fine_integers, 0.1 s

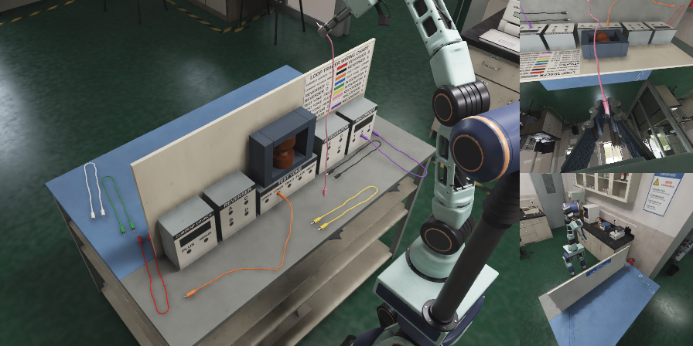R 568 -66 1511, 63 15 -76, -24 97 0, 11. Base. Camera -190 854 2096, 53 -47 -70, -66 -75 0
56802,-6595,151109,-2950,24210,1074,1079,0,0,0

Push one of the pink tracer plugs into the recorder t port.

56796,-6591,151112,-2952,24212,1075,5,-10,0,1
